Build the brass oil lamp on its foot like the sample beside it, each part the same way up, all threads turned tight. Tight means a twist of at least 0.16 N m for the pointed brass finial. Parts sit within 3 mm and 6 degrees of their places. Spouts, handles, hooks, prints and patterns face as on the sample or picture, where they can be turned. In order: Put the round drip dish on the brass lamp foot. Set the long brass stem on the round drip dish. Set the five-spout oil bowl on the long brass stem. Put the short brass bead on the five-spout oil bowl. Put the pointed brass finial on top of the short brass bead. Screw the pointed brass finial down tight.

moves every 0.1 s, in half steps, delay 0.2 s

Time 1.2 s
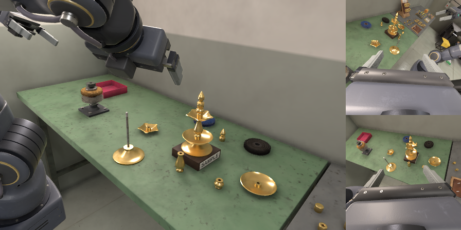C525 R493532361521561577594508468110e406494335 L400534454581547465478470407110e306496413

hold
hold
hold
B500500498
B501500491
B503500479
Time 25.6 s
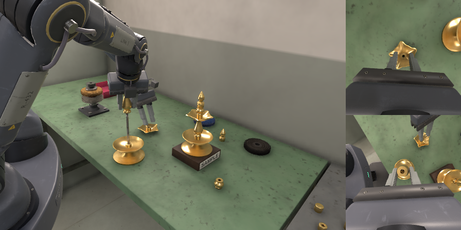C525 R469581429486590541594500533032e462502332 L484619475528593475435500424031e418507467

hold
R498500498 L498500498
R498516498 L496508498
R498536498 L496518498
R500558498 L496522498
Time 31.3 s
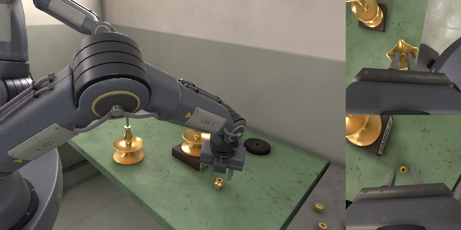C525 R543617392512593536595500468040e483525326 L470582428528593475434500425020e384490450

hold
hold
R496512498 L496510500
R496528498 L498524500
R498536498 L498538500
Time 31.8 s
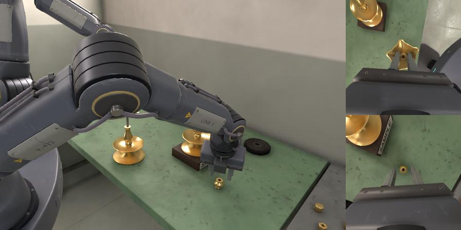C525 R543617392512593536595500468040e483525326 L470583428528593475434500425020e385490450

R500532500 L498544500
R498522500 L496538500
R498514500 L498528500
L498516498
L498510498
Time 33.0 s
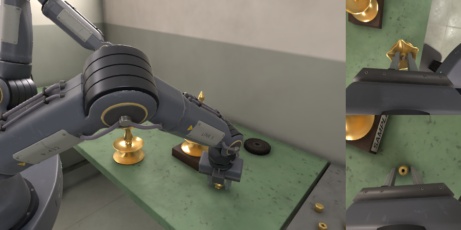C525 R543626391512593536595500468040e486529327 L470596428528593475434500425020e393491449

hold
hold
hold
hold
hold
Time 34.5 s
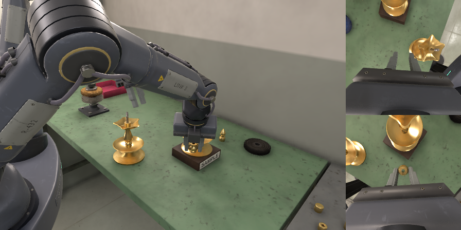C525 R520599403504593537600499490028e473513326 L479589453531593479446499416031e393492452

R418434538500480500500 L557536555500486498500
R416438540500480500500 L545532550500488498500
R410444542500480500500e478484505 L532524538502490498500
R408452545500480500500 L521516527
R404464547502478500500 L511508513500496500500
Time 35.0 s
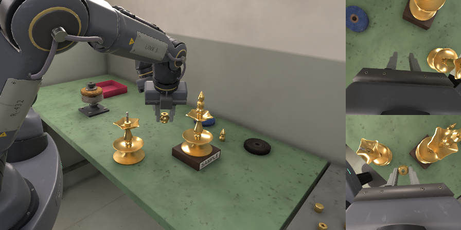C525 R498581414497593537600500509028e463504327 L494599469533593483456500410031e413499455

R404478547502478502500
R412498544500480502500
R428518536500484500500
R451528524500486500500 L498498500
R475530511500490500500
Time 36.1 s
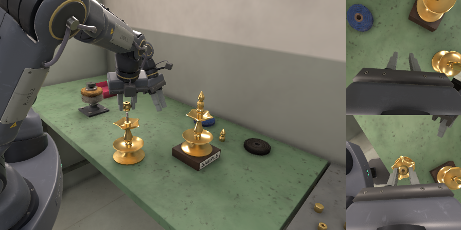C525 R469581429488593535594500533028e461502335 L496600471534593484459500409031e417501456

R498506500
R498508500
R498510498
R498508498
R500504498
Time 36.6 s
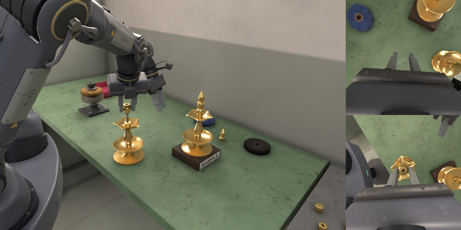C525 R469583429488593535594500533028e461502336 L496600472534593484459500409031e417501456

hold
hold
R498500498
R498512498
R498526498
R498532498e518514507
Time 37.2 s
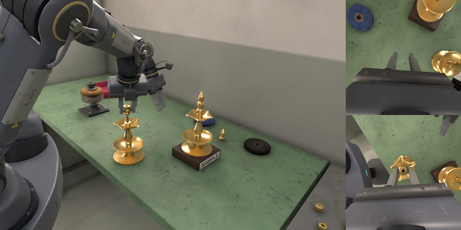C525 R469585429488593535594500533028e462502336 L496600471534593484459500409031e417501456

R498530498e518514505
R500520500e510508505
R498512498
hold
R498500498
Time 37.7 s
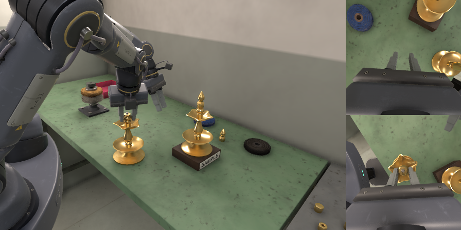C525 R469592429488593535594500533028e465505338 L496600471534593484459500409031e417501456

hold
hold
R498500498500500500513
hold
hold
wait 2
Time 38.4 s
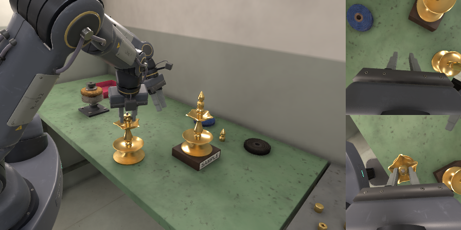C525 R469592429488593535594500533028e465505338 L496600471534593484459500409031e417501456

hold
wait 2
R503478488502504500500 L524496495500500498507
R511460471502510500500 L554494489500500496500
R529458444500514500500 L583492484498500496500
R551468429500518500500 L599492483498498494500
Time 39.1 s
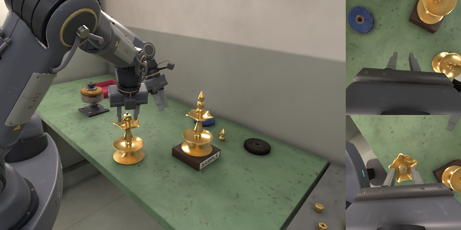C525 R470590427488593536595500531041e464504336 L500600471535592484459500409031e418502455

R575488434500522500500 L607492485498498494500
R592506447500524500500 L611490484498498492500
R598522467500526500500 L611496484498498492500
R601532481498526500500e540526506 L607502485498498492500
R601536487498528500500e547530514 L605514483498498492500
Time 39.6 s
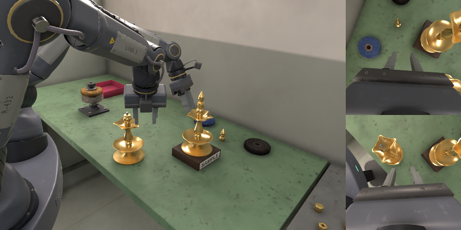C525 R488586412495592538599500512041e458501325 L528598467539590483460500408038e435513453

R597540485500530498500e543530516 L601526479498498492500
R585538482500528498500 L585538480498498492500
R573536480500524498500 L565544485
R553528483500518498500 L542540490500498494500
R533520486500514498500 L520532495
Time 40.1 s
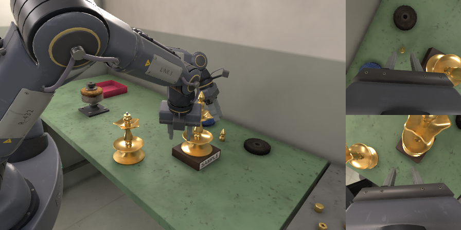C525 R514596407505593537599500486041e469508327 L554606462544588481461500408038e453537451

R516510491 L506518498500500496500
hold
R498498500500500500500
hold
hold
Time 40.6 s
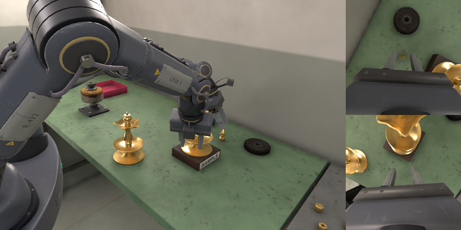C525 R521600405508593537598500478041e472511329 L559612461546587481461500408038e457548450

hold
L496498500
R496498500
hold
L496498500
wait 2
R498498500 L494510498
L494526498
L496542498
L496554500
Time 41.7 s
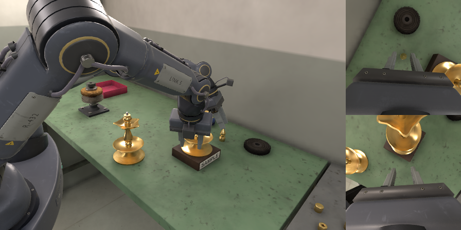C525 R521600405508593537598500478041e472511329 L558613461546587481461501408038e457548451

L496548498
L498534498
R498498500 L498520500
L496512500
L496506500
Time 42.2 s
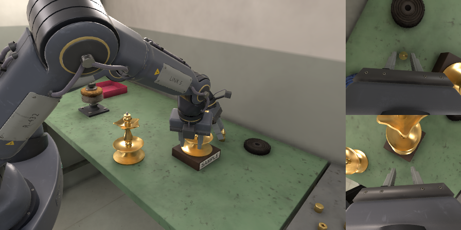C525 R521600405508593537598500478041e472511329 L558624461546587481461500408038e458553451

hold
hold
hold
L496498500498500500462
hold
L498498500500500500500
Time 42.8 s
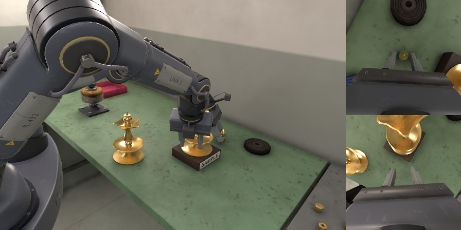C525 R521600405508593537598500478041e472511329 L558626461546587481461500408038e458554451

hold
hold
hold
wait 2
L484474499500504500500
L470450497500506500500
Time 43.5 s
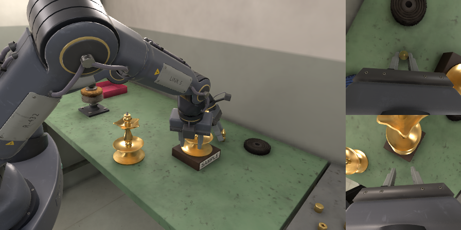C525 R521600405508593537598500478041e472511329 L558626461546587481461500408023e458554451

L448426497500510498500
L427422492500514500500
L415416488500516500500
L415424486500516502500
L411424484500516502500
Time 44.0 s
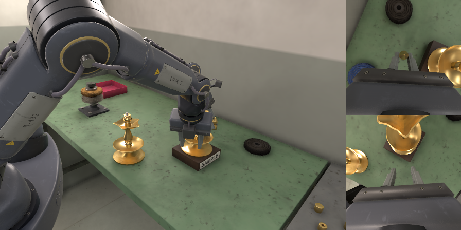C525 R521600405508593537598500478041e472511329 L546611460545586477454500411023e451535453

L411428480500518500500
L409428474498518500500
L409432472498518502500
L406436471500518502500
L404440469500518500500
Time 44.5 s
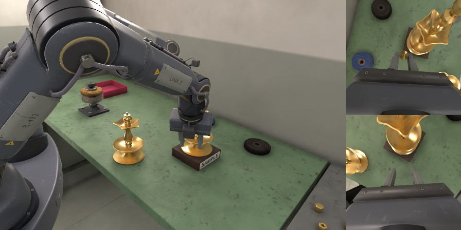C525 R521600405508593537598500478041e472511329 L523592455541586470441500419023e431511454

L402442465500518500500
L402446463500518502500
L402454461500518502500
L398462461500520502500
L394472457500520502500
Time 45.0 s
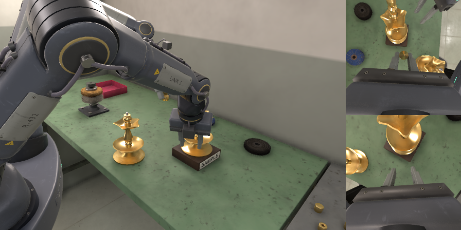C525 R521600405508593537598500478041e472511329 L498577445536586464429501430023e407496454

L394484457500520500500
L406504461500518500500
L420522468500516502500
L451532480498512502500
L476530491498508500500
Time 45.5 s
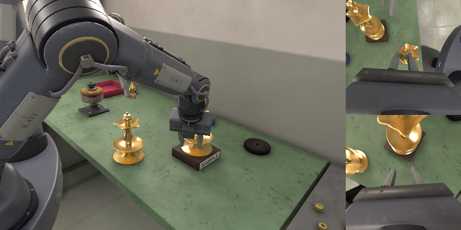C525 R521600405508593537598500478041e472511329 L471574435529586459418501443023e384492455

L490518496500504500500
L496506498
hold
hold
L498498500
hold
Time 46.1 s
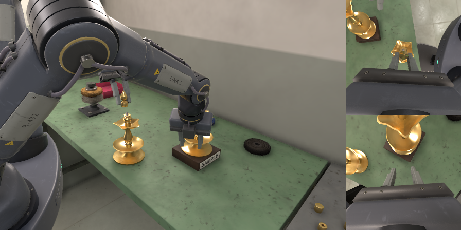C525 R521600405508593537598500478041e472511329 L467580433527586457415500448023e382492456

L498500498
L502502494
L504504490
L504504490
L502504490
L504504492
L504504492
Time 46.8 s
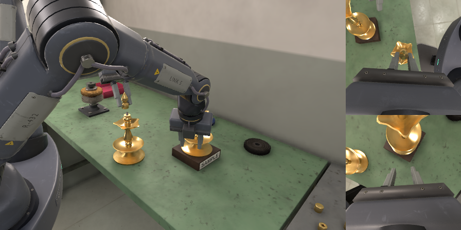C525 R521600405508593537598500478041e472511329 L467581431526586457415500448023e383492456

L504504492
L504504490
L504504492
L500506496
L498508498
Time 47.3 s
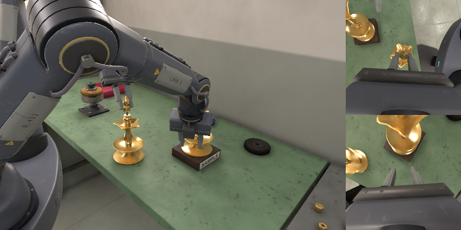C525 R521600405508593537598500478041e472511329 L469582429526586457415500448023e385492455

L498510500
L498510500
L498510500
L498498500
hold
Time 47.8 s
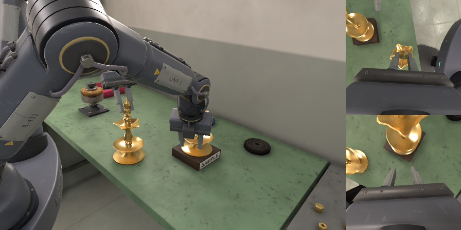C525 R521600405508593537598500478041e472511329 L469584429526586457415500448023e387492455

hold
hold
hold
hold
L498498500500500500515
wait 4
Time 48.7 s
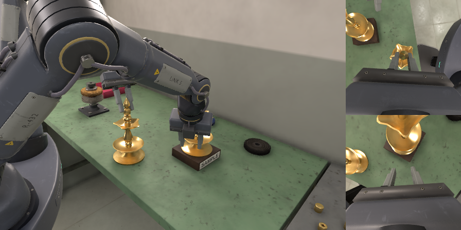C525 R521600405508593537598500478041e472511329 L469584429526586457415500448023e387492455

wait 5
L498500498
hold
hold
L498500498502500500500
L498500498510498505500
L498502500519496511500
L500502498523496517500
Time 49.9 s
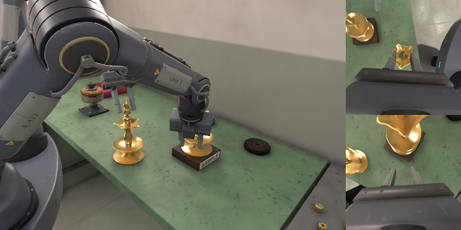C525 R521600405508593537598500478041e472511329 L469585429526587458415500448038e387492455

L498502498525494519500
L498502500527494519500
L498502500527494519500
L498500500527494517500
L498500500527494517500
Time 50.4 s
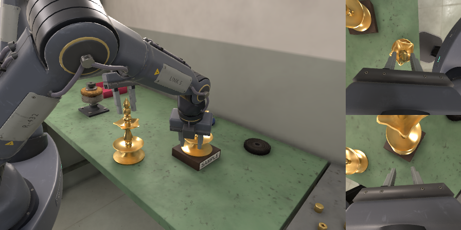C525 R521600405508593537598500478041e472511329 L469585429513597479417499444038e392491450

L496500500523494515500
L496500500517496511500
L498498500510498505500
L498498500504500502500
hold
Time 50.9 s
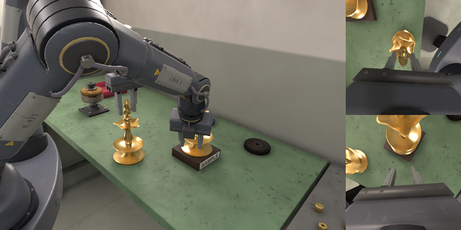C525 R521600405508593537598500478041e472511329 L469586429500600500420500440038e400491442

hold
L498500498500500500462
hold
hold
L498498500
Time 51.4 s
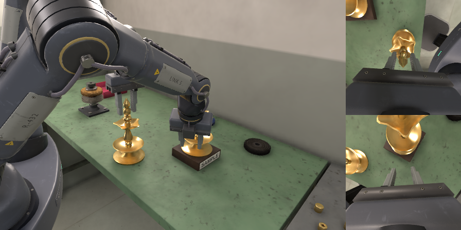C525 R521600405508593537598500478041e472511329 L469586429500600501420500440038e400491441

hold
hold
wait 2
L498502500500516500500
L498506500500536500500
L498506500500566500500
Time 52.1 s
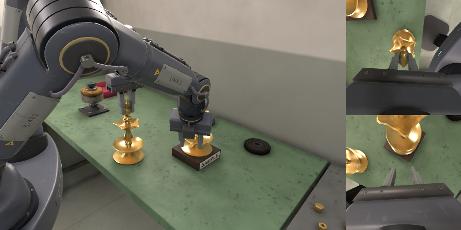C525 R521600405508593537598500478041e472511329 L469586429500600501420500441023e400491441

L498506500500594500500
L498506500500606500500
L498506500500608500500
L498506500500610500500
L498506500500612500500
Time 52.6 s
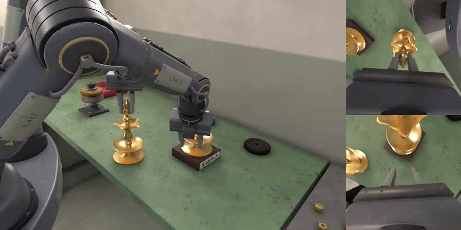C525 R521600405508593537598500478041e472511329 L469586429500600501400500510023e401492445

L500506500500608500500
L500506500500608500500
L500506500500612500500
L500506500500610500500
L500506500500612500500
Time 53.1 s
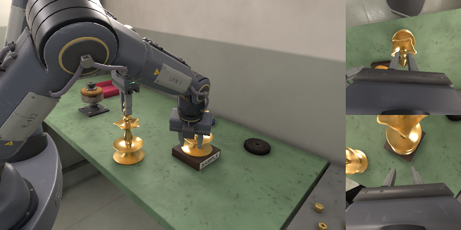C525 R521600405508593537598500478041e472511329 L469586429500600500455500589023e401493450

L500506498500610500500
L500506498500608500500
L500506498500608500500
L500506498500610500500
L500508498500608500500
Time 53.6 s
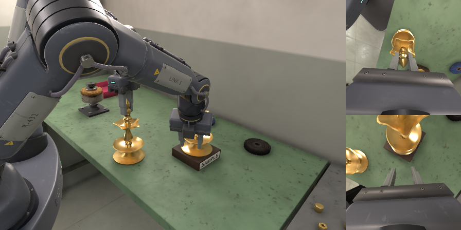C525 R521600405508593537598500478041e472511329 L469586429500600499552500586023e402495455

L500508496500608498500
L500508496500608498500
L500508496500610500500
L498508496500610500500
L498508496500610498500
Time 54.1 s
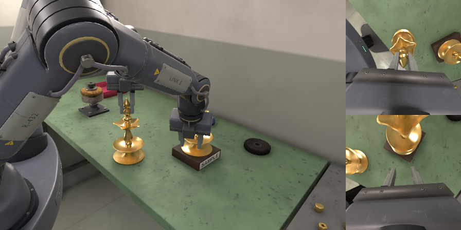C525 R521600405508593537598500478041e472511329 L469586429500600500600500503023e403497459

L498508496500610498500
L498508496500608500500
L498508496500608500500
L496508498500610500500
L496506498500604500500
